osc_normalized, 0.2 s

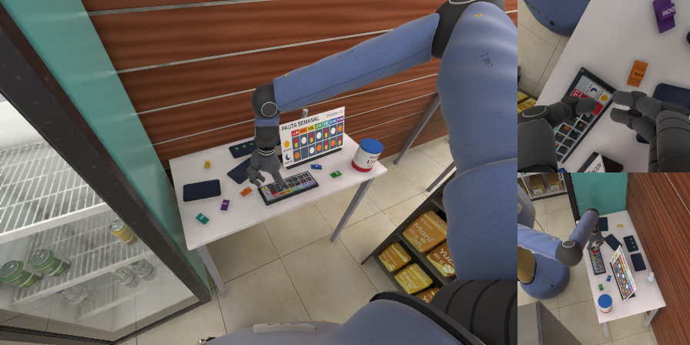R 634 -154 42, 0 0 -100, 74 68 0, 22, tips 0 -24 158, 15 22 160, -15 21 160. Base. Camera 134 -22 685, 66 -14 -74, -21 -98 0

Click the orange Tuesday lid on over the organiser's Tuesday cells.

[0.022, 0.104, -0.005, 0.000, 0.001, 0.476, 0.70, 0.000, 0.000, 0.000, 0.000, 0.000, 0.000, 0.000, 0.000, 0.000, 0.000, 0.000, 0.000]
